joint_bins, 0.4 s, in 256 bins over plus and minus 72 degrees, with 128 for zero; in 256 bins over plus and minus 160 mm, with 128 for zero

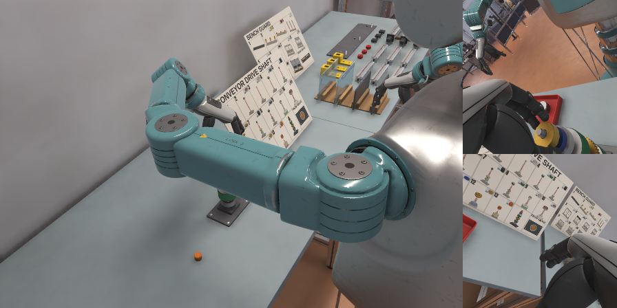R joints 51 86 -59 135 47 -60 59, 404 -338 213, 0 0 -100, 100 0 0, 96, tips 15 -12 123, 21 106 124, 4 106 125. L joints 90 28 -87 58 123 -87 -89, 530 161 244, 0 0 -100, 44 90 0, 38, tips 16 -20 125, 24 -73 126, 5 -72 126. Torso joints 352. Base. Camera -194 554 844, 69 -39 -61, -54 -84 -6

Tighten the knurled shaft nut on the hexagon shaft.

128 128 128 128 128 128 128 255 128 128 128 128 128 128 128 128 128 127 133 128 136 127 136 140 109 128 127 128 128 128 128 129 128 128 128 128 128 128
